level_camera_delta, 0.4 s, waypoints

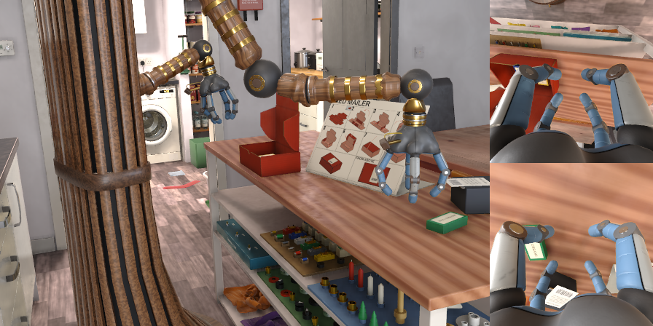R 427 431 1351, -1 100 1, 22 -1 98, 96, tips 0 -57 179, 58 0 179, 0 58 179, -58 0 179. L -105 332 2124, 24 97 -5, -89 24 38, 60, tips 0 40 179, 40 0 179, 0 -39 179, -39 0 179. Base. Camera 512, -1 24 97, 100 5 0

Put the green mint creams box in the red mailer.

R568520421499495498499t500500500i500500500m500500500r500500500 L500500500500500500500t500500500i500500500m500500500r500500500 B500500500
